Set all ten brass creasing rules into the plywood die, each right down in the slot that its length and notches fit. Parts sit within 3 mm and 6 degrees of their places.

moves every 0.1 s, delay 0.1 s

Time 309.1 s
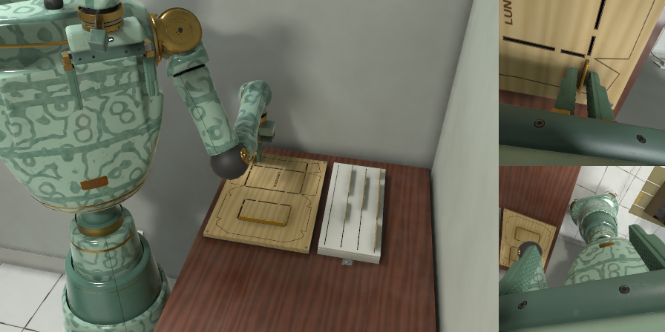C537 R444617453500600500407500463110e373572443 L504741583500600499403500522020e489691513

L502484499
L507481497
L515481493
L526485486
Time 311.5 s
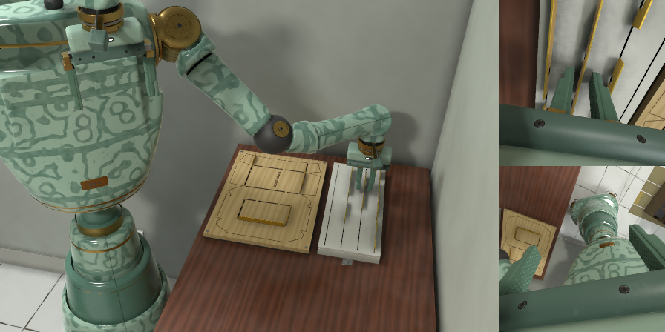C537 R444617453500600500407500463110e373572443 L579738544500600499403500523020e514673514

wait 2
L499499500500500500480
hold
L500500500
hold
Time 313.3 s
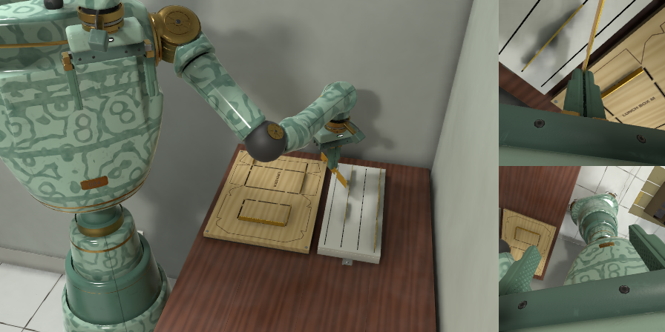C537 R444617453500600500407500463110e373572443 L555727556501600499409500458001e509669501

L449500525500462501500
L450501525500462501500
L452503524500463501500
L458506521500468501500
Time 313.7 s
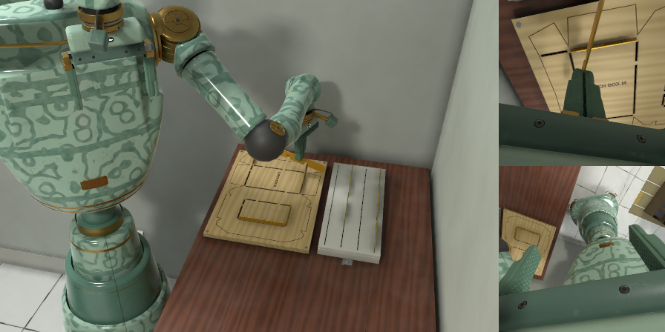C537 R444617453500600500407500463110e373572443 L533728566501600499446499416001e509667498

L466509517501475501500
L477513512501484501500
L487515508500491500500
L495515504
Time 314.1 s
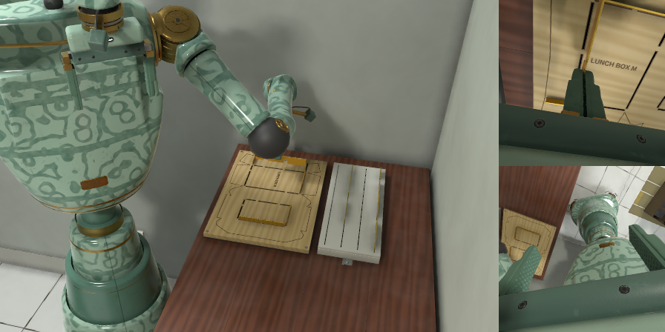C537 R444617453500600500407500463110e373572443 L520733572500600500476500403001e511667501

L499512501
L500507500
L500503500
hold
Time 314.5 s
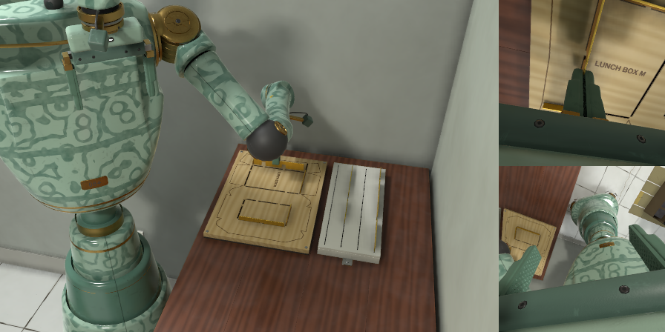C537 R444617453500600500407500463110e373572443 L520737573501600499478500402001e510669502

hold
hold
L500501500
L500502500
L500503500
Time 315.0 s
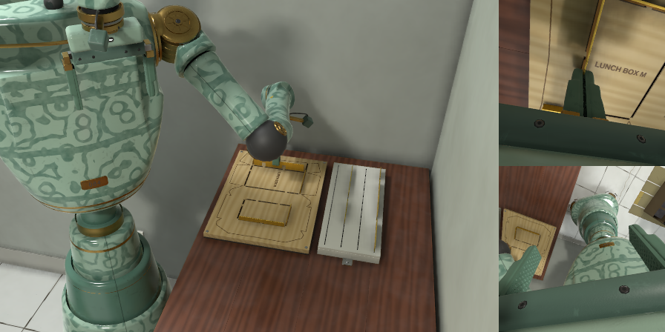C537 R444617453500600500407500463110e373572443 L520738573500600499478499403001e510670502

L500503500
L500504500
L500505500
L500506500
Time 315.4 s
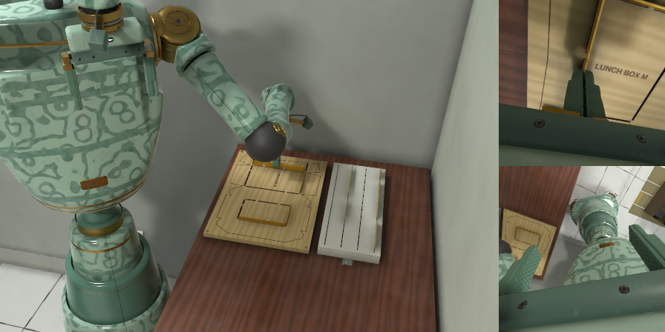C537 R444617452500600500407500463110e373572443 L520739573500600500478500402001e509670503

L500507500
L500508500
L500509500
L500510500
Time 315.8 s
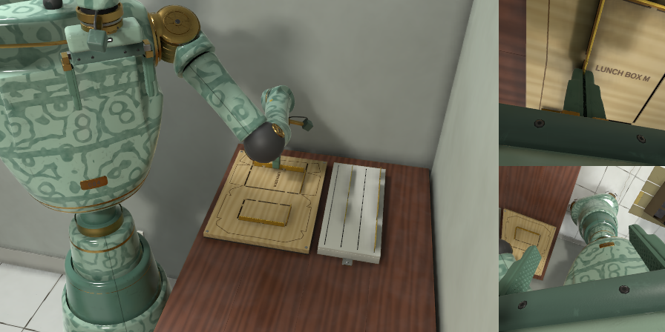C537 R444617452500600500407500463110e373572443 L520740573501600500478500402001e509671503

L500510500
L500510500
L500512500
L500514500
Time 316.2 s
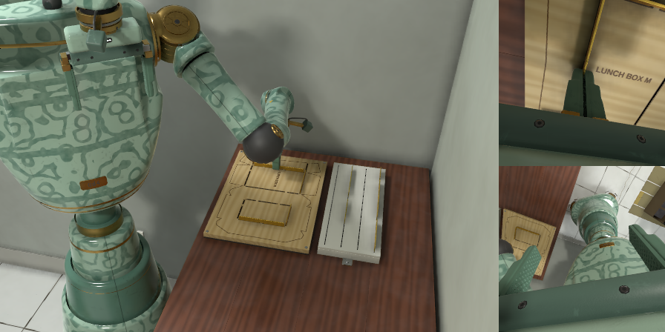C537 R443617452500600500407500463110e373572443 L520741573501600500478500403001e508672503

L500516500
L501501501
hold
hold
